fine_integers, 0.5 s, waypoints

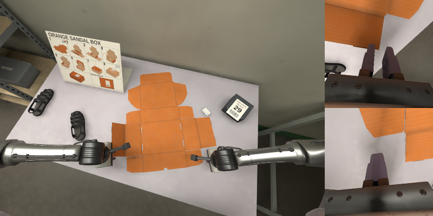R 225 -236 80, 0 0 -100, 100 10 0, 0. L 244 238 131, 0 -2 -100, -99 -14 0, 18. Base. Head 0 69. Camera 217 0 805, 36 0 -93, 0 -100 0
22469,-23582,8007,21081,23262,-38,0,24404,23846,13055,23646,-20521,166,1826,0,0,0,1,11998

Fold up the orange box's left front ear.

22834,-22452,8011,20980,23354,-38,0,17980,22576,7943,23426,-20975,-1,48,11,4,0,-20,11989
